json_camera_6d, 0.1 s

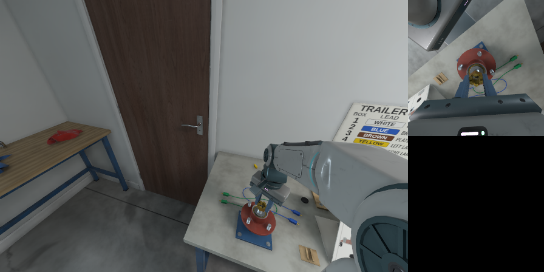R 214 250 531, -1 85 52, -66 -39 64, 29. Base. Camera 668, 0 -85 -53
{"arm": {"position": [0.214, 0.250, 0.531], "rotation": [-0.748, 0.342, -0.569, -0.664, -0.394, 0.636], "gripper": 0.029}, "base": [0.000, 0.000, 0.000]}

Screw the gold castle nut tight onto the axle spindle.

{"arm": {"position": [0.214, 0.255, 0.535], "rotation": [-0.749, 0.341, -0.568, -0.662, -0.395, 0.636], "gripper": 0.000}, "base": [0.000, 0.000, 0.000]}
